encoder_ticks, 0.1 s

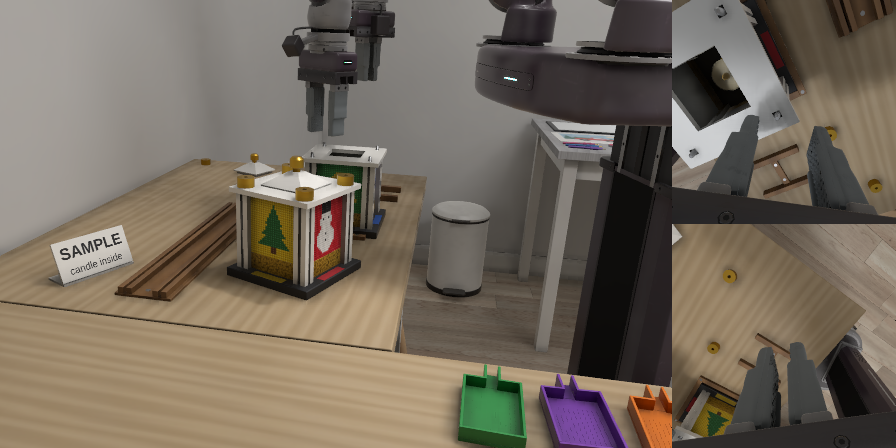R joints 33 -2 39 112 0 30 -153, 303 -344 219, 0 0 -100, -87 -50 0, 13. L joints -42 45 9 90 0 36 -99, 397 -110 150, 0 0 -100, 63 -78 0, 42. Torso joints 772. Base. Camera 452 899 314, -7 -95 -32, -100 7 3
2418,2025,2496,3323,2049,2394,310,13,1575,2558,2152,3072,2045,2456,917,42,772,0,0,2048

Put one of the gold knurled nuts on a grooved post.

2418,2025,2496,3323,2050,2394,310,13,1538,2626,2129,2980,2052,2498,1221,42,772,0,0,2048
